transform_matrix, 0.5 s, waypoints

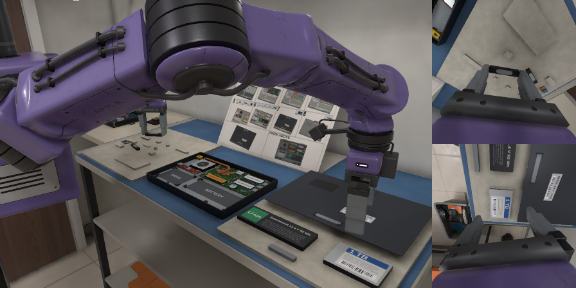R 555 -408 116, 0 0 -100, 87 50 0, 94. L 430 345 90, 1 1 -100, -74 67 0, 63. Base. Camera 94 -742 445, 44 83 -35, 87 -48 -4
right matrix: -0.500 0.866 -0.002 0.555 0.866 0.500 -0.004 -0.408 -0.003 -0.004 -1.000 0.116; gripper: 0.094
left matrix: -0.673 -0.740 0.006 0.430 -0.740 0.673 0.008 0.345 -0.010 0.001 -1.000 0.090; gripper: 0.063
base: 0.000 0.000 0.000

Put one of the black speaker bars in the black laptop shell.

right matrix: -0.500 0.866 -0.001 0.555 0.866 0.500 -0.004 -0.407 -0.003 -0.003 -1.000 0.116
left matrix: -0.944 -0.329 0.008 0.370 -0.329 0.944 0.000 0.147 -0.007 -0.003 -1.000 0.070; gripper: 0.057
